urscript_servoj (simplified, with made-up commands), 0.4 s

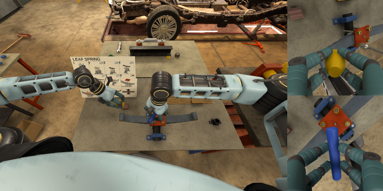R joints 83 20 -96 114 80 -85 -144, 338 2 286, 0 -1 -100, -51 -86 0, 12, tips 19 -16 130, 19 12 131, -19 15 130, -19 -13 130. L joints 68 80 -90 128 -88 52 -49, 365 194 268, 6 -47 -88, -2 -88 47, 7, tips 18 11 130, 19 -12 129, -19 -11 130, -19 11 129. Torso joints 891. Base. Head 12 57. Camera 122 16 774, 53 11 -84, 20 -98 0
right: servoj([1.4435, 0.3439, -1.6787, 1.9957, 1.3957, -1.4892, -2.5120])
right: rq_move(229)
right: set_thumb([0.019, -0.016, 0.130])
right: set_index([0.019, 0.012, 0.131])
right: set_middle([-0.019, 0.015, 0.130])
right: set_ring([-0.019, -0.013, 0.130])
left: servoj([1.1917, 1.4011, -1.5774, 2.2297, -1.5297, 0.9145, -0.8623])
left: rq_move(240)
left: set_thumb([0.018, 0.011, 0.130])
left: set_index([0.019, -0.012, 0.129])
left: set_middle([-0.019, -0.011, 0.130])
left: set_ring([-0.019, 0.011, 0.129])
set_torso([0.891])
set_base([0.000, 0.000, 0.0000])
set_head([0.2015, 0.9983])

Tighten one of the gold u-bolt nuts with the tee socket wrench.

right: servoj([1.4320, 0.3374, -1.6876, 1.9882, 1.3791, -1.4827, -2.4582])
right: rq_move(254)
right: set_thumb([0.020, 0.012, 0.116])
right: set_index([0.018, -0.025, 0.104])
right: set_middle([-0.020, -0.026, 0.100])
right: set_ring([-0.020, 0.023, 0.105])
left: rq_move(255)
left: set_thumb([0.016, -0.012, 0.118])
left: set_index([0.023, 0.024, 0.104])
left: set_middle([-0.015, 0.025, 0.104])
left: set_ring([-0.016, -0.025, 0.102])
set_base([0.000, 0.000, 0.0001])
set_head([0.1991, 0.9977])
